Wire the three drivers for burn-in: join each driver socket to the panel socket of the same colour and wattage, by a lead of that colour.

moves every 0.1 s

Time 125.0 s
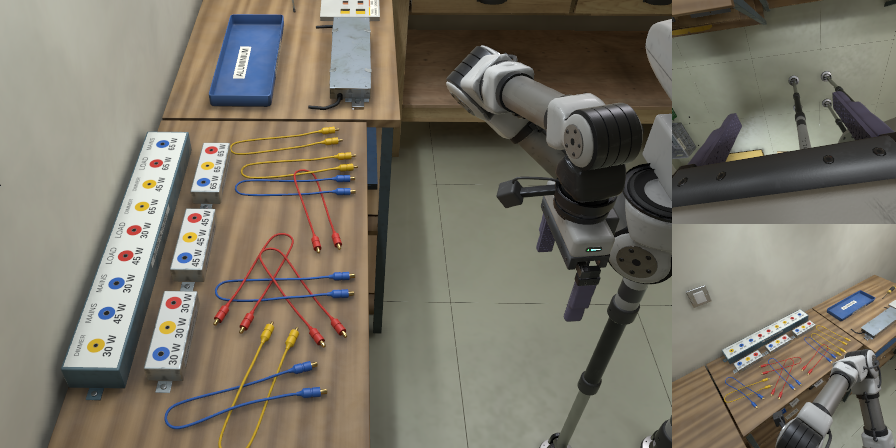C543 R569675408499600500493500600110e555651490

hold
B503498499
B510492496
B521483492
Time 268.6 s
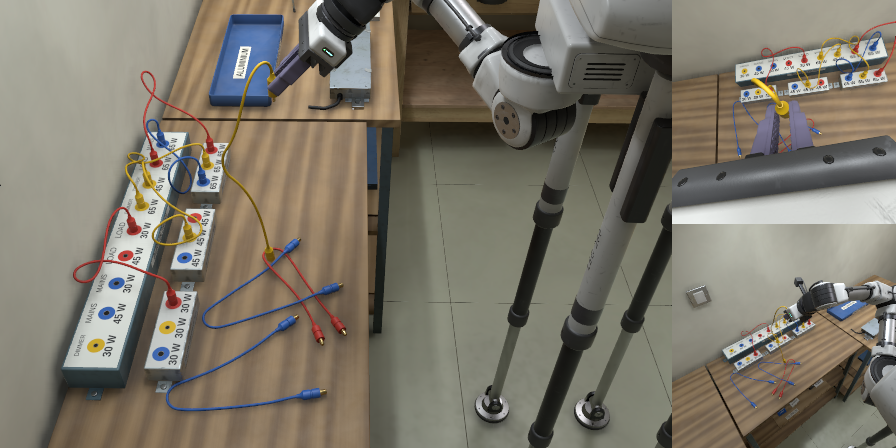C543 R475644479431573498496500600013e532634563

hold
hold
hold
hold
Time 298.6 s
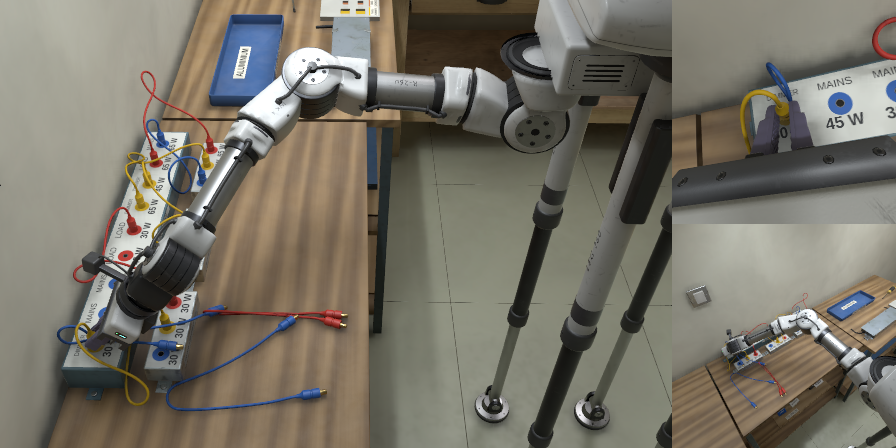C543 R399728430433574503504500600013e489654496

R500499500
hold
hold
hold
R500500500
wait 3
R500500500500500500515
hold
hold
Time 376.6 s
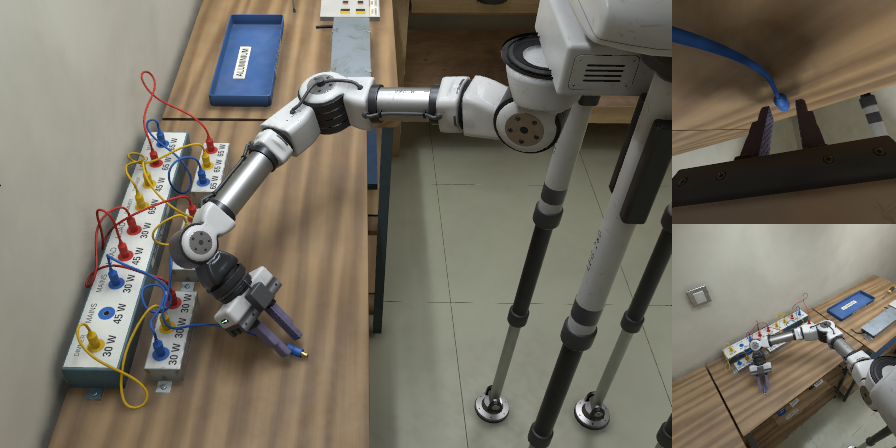C543 R479742434564568465547500588028e495682524

R503511499
R501506500
hold
hold
R500502500500500500471
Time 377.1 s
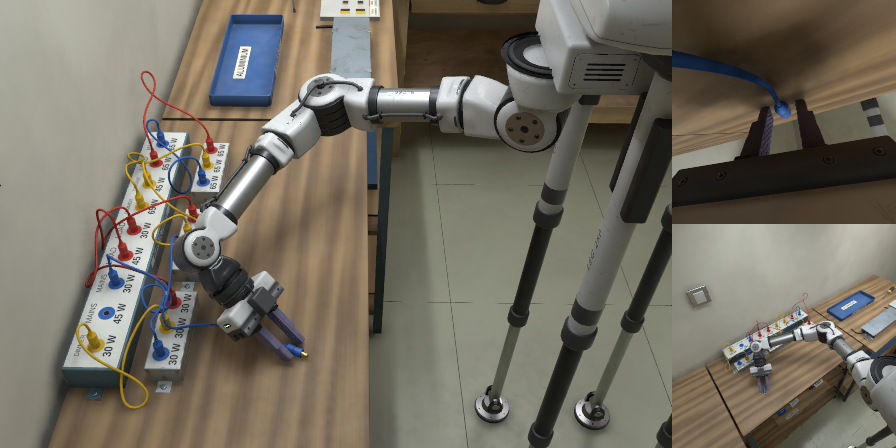C543 R479743434564568465547500588028e495683523

hold
hold
R500502500501500500500
hold
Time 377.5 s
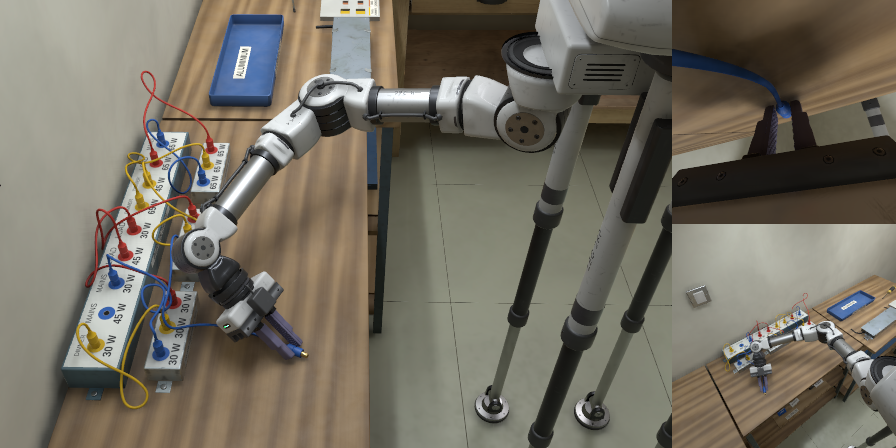C543 R479743433564568465548501588014e495683523

hold
hold
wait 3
R496488500
R490474499
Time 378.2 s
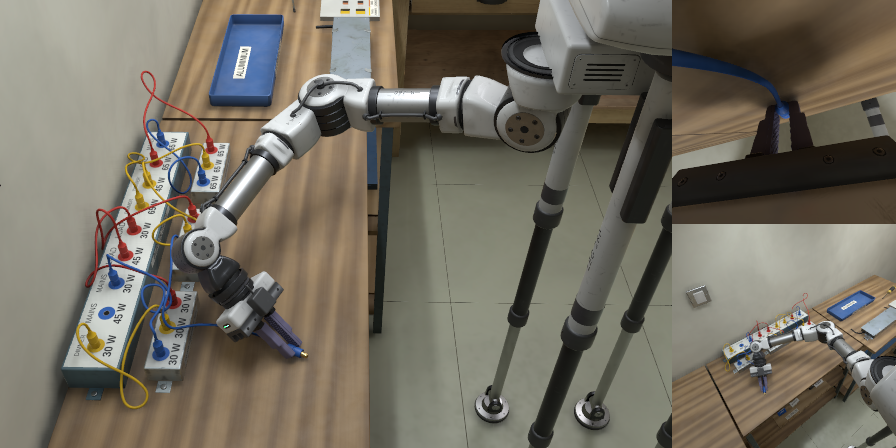C543 R479743434564568465548500588013e495683523

R482459496503500505500e493471493
R476453495506500510500e492457490
R469447493510500517500
R463446493513501521500
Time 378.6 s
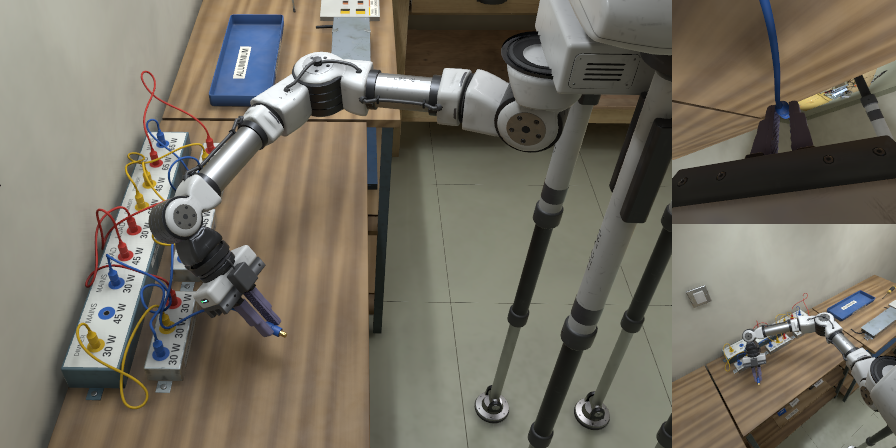C543 R469724432555578471548499588013e492667519

R459445492514501524500e498440475
R456446494515501526500e501441470
R451449497516500528500e505445468
R446455501516501529500e506453466
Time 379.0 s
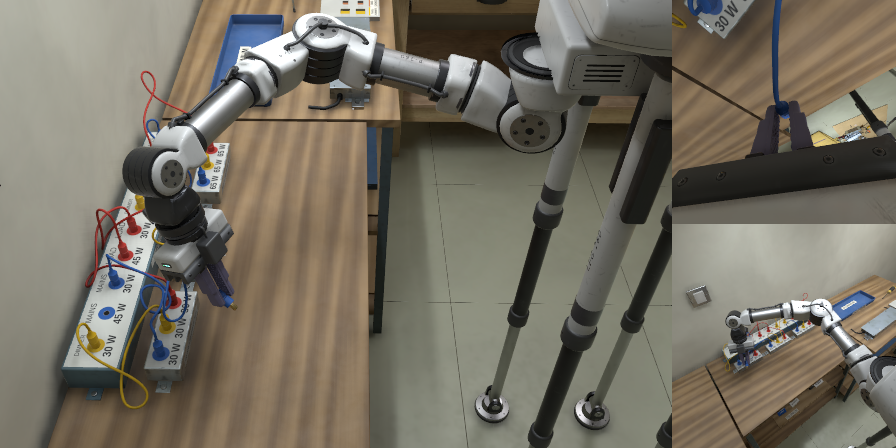C543 R452702429524597489549498587013e492644508

R439465508516501529500e506468471
R434476516517501529500e502485474
R431492524517501529500e500496481
R431506528516501529500e499501487
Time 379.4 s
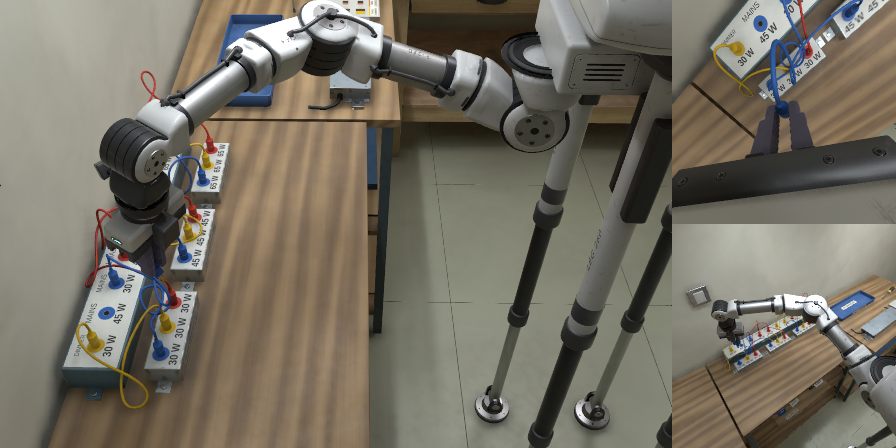C543 R427691435485598512552497585013e493636497

R437524528515501527500e497508491
R446539524514500525500e495515492
R461552518512500522500e494521494
R474556512510500519500e494524494
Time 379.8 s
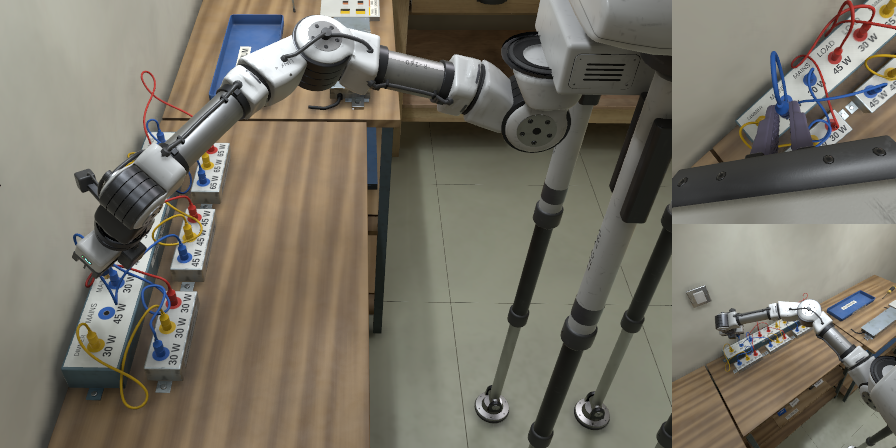C543 R405703444453583530554499584013e491640493

R485553508506500512500e494525494
R492545505503499506500
R497528503
R500512502500500500500
